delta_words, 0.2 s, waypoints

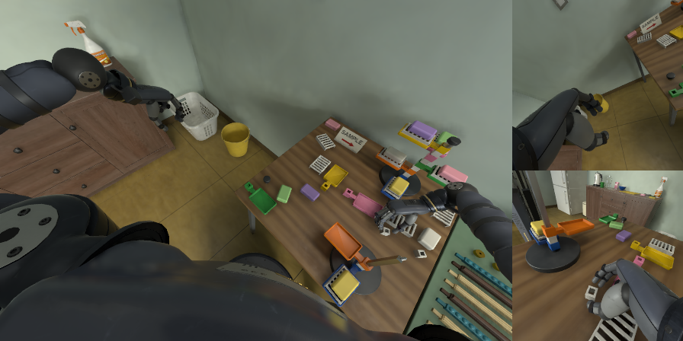R 482 638 160, -19 87 -46, -92 0 39, 34, tips 15 22 124, 24 72 125, 6 72 126, -10 40 66, -22 39 59. L -263 367 414, 0 100 0, -54 0 -84, 39, tips 15 -20 124, 24 -74 126, 6 -73 125, -10 -40 66, -21 -39 59. Base. Head 18 57. Camera 1467, 0 84 54, 100 0 0

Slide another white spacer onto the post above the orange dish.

R left 3 down 9 near 4 tipaway 0 close 1t500500500i500499500m500499500r500500500l501500500 L right 0 close 1t500500500i500501500m500500500r500500500l499500500 B500500500
